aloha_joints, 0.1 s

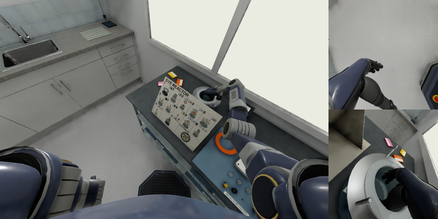R joints 19 54 -1 28 35 -69 -73, 649 -292 894, -2 -1 -100, 70 71 -3, 55, tips 13 24 125, 24 98 126, 6 90 127, -10 40 66, -22 39 60. L joints 96 17 -1 22 -6 -34 -33, 29 467 574, -38 -44 -81, -38 -73 57, 96, tips 15 12 123, 21 -106 124, 4 -106 125, -13 -107 122, -28 -104 102. Torso joints 700. Base. Camera 106 3 1550, 57 2 -82, 4 -100 0
[1.683, 0.300, -0.012, 0.388, -0.111, -0.599, -0.575, 1.00, 0.015, 0.012, 0.123, 0.021, -0.106, 0.124, 0.004, -0.106, 0.125, -0.013, -0.107, 0.122, -0.028, -0.104, 0.102, 0.333, 0.942, -0.017, 0.487, 0.613, -1.202, -1.273, 0.57, 0.013, 0.024, 0.125, 0.024, 0.098, 0.126, 0.006, 0.090, 0.127, -0.010, 0.040, 0.066, -0.022, 0.039, 0.060, 0.700, 0.000, 0.000, 0.000]

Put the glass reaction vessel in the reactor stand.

[1.684, 0.301, -0.011, 0.387, -0.110, -0.599, -0.577, 1.00, 0.015, 0.012, 0.123, 0.021, -0.106, 0.124, 0.004, -0.106, 0.125, -0.013, -0.107, 0.122, -0.028, -0.104, 0.102, 0.334, 0.938, -0.016, 0.500, 0.615, -1.207, -1.272, 0.62, 0.015, 0.012, 0.124, 0.024, 0.087, 0.126, 0.006, 0.080, 0.126, -0.010, 0.040, 0.066, -0.021, 0.039, 0.059, 0.700, 0.000, 0.000, 0.001]
